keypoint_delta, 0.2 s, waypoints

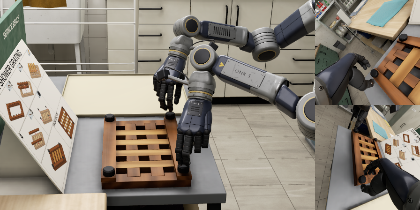R 55 582 1321, 0 100 0, -48 0 -88, 39, tips 15 20 124, 24 73 125, 7 74 125, -10 40 66, -21 39 60. L 82 585 1017, 0 100 0, 27 0 96, 39, tips 15 -20 124, 24 -74 125, 7 -73 125, -10 -40 66, -21 -39 59. Base. Camera 1545, 1 41 91, 100 -2 0

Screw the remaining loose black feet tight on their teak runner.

R501500500487499509513499490t500500500i500500500m500500500r500500499l500500500 L500500500499500495501500504t500500500i500500500m500500500r500500500l500500500 B500500500
